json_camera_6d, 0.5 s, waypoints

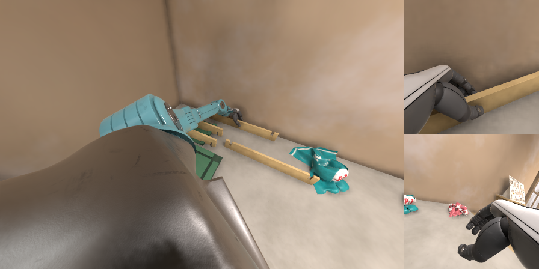R 505 433 217, 22 18 96, 89 -44 -12, 34, tips 15 22 124, 21 71 125, 4 71 125. L 240 -71 856, 50 76 42, -48 65 -59, 17, tips 16 -31 125, 21 -63 125, 4 -61 126. Base. Head 69 48. Camera 607, 0 -67 -74
{"right": {"position": [0.505, 0.433, 0.217], "rotation": [-0.403, -0.879, 0.255, 0.889, -0.442, -0.120], "gripper": 0.034, "thumb": [0.015, 0.022, 0.124], "index": [0.021, 0.071, 0.125], "middle": [0.004, 0.071, 0.125]}, "left": {"position": [0.240, -0.071, 0.856], "rotation": [0.720, -0.089, -0.688, -0.484, 0.645, -0.591], "gripper": 0.017, "thumb": [0.016, -0.031, 0.125], "index": [0.021, -0.063, 0.125], "middle": [0.004, -0.061, 0.126]}, "base": [0.000, 0.000, 0.000], "head": [1.202, 0.831]}

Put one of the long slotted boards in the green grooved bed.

{"right": {"position": [0.505, 0.432, 0.216], "rotation": [-0.392, -0.887, 0.245, 0.895, -0.430, -0.122], "gripper": 0.034, "thumb": [0.015, 0.022, 0.124], "index": [0.021, 0.071, 0.126], "middle": [0.004, 0.071, 0.125]}, "left": {"position": [0.240, -0.071, 0.856], "rotation": [0.724, -0.088, -0.684, -0.479, 0.649, -0.591], "gripper": 0.000, "thumb": [0.015, -0.034, 0.124], "index": [0.021, -0.053, 0.126], "middle": [0.004, -0.056, 0.125]}, "base": [0.000, 0.000, 0.000], "head": [1.197, 0.832]}
